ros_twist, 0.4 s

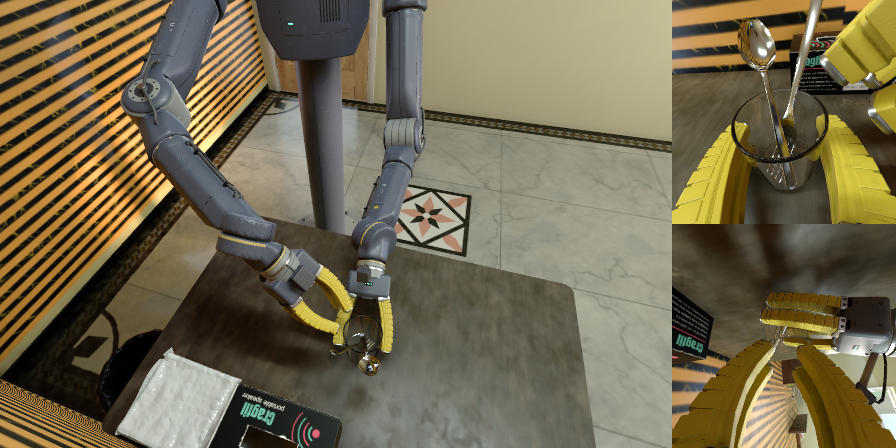R 807 -11 128, 31 59 -74, -78 61 15, 25. L 839 34 44, 91 -23 -34, -25 -97 1, 77. Camera 1103 -15 742, -66 3 -75, 8 100 -4

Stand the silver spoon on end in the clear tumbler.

right_twist: {linear: {x: -0.074, y: -0.115, z: 0.116}, angular: {x: 0.00, y: 0.00, z: -0.02}}
right_gripper: {position: 0.065}
left_twist: {linear: {x: -0.009, y: 0.004, z: 0.007}, angular: {x: 0.00, y: 0.00, z: 0.00}}
left_gripper: {position: 0.110}
